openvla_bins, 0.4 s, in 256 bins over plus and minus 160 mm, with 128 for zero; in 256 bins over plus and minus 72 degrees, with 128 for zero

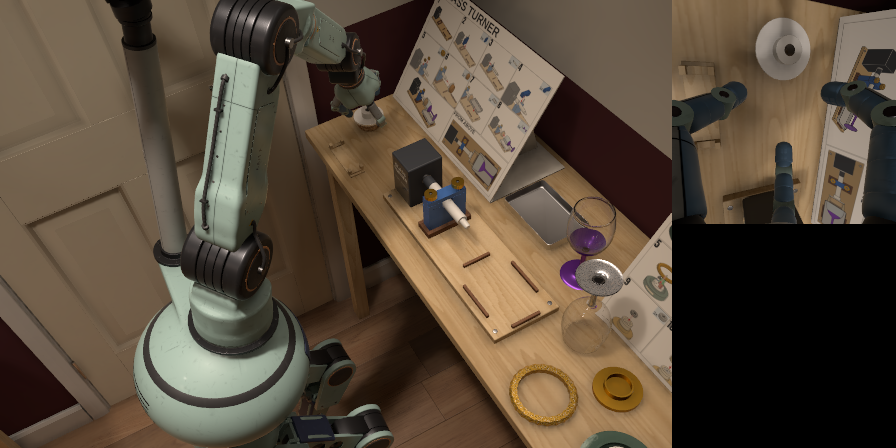R 71 -259 1529, 27 27 92, 96 -19 -23, 71, tips 0 -43 147, 38 22 147, -38 22 147. Base. Camera 1101, -13 -64 -75

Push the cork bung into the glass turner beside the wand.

125 123 157 128 124 115 127 128 128 128 128 128 128 128 128 128 128 128 128
